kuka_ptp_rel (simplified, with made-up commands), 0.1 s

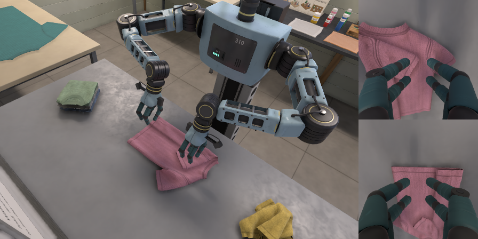R joints 78 45 -88 117 -114 84 73, 451 -127 94, 23 0 -97, -97 0 -23, 26, tips 18 -21 131, 19 21 131, -19 21 131, -19 -21 131. L joints 85 40 -95 111 -110 80 73, 474 116 95, 23 0 -97, 97 0 23, 28, tips 19 22 131, 19 -22 131, -19 -22 131, -19 23 131. Torso joints 678. Base. Camera 888 328 787, -56 -38 -74, -64 77 9

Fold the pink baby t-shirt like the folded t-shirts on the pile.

R: PTP_REL {A1 -0.14, A2 -1.66, A3 0.13, A4 -3.84, A5 1.50, A6 0.12, A7 -2.29}
R: GRIP(25.8)
L: PTP_REL {A1 -0.46, A2 -2.33, A3 0.36, A4 -4.96, A5 1.55, A6 -0.03, A7 -2.80}
L: GRIP(28.3)
